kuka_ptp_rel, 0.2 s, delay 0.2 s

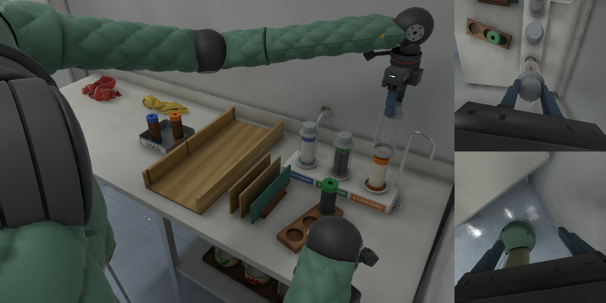R joints -10 27 -8 133 28 -115 27, 455 -295 131, 0 0 -100, 0 -100 0, 110. L joints 70 8 -65 64 -118 100 151, 940 -69 321, -1 0 -100, 98 21 -1, 41. Torso joints 943. Base. Camera 113 -533 804, 44 69 -58, 82 -57 -6

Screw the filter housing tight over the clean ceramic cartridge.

L: PTP_REL {A1 -0.44, A2 0.03, A3 -0.24, A4 -0.08, A5 -0.23, A6 -0.52, A7 -0.04}
L: GRIP(31.1)
